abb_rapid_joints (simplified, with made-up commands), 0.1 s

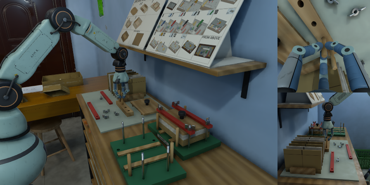R joints 3 32 87 1 53 -103, 537 -34 90, -1 0 -100, -15 99 0, 7, tips 0 -10 147, 10 6 147, -11 6 147. Torso joints 268. Base. Camera -143 -899 513, 64 68 -35, 72 -70 -4
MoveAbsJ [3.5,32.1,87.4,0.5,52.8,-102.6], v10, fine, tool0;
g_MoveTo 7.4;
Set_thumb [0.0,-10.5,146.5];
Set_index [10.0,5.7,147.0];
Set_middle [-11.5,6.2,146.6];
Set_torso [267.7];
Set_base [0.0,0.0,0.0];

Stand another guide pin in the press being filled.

MoveAbsJ [3.5,31.5,87.2,0.5,53.5,-102.6], v30, fine, tool0;
g_MoveTo 0.0;
Set_thumb [0.0,-5.0,143.8];
Set_index [1.8,1.0,142.5];
Set_middle [-3.8,1.6,142.1];
Set_base [-0.1,0.0,0.0];
